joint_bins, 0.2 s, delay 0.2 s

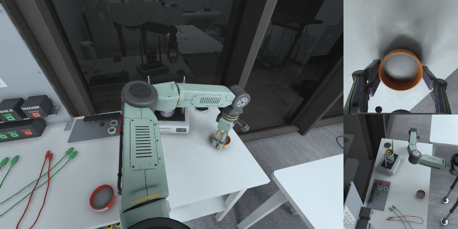R joints -6 101 101 96 79 78 55, 633 -349 788, 0 0 -100, 61 -79 0, 80. Torso joints 618. Base. Head -12 42. Camera 238 -17 1355, 73 -15 -67, -21 -98 0

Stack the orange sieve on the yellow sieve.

127 134 121 127 121 134 130 158 128 128 128 128 128 128
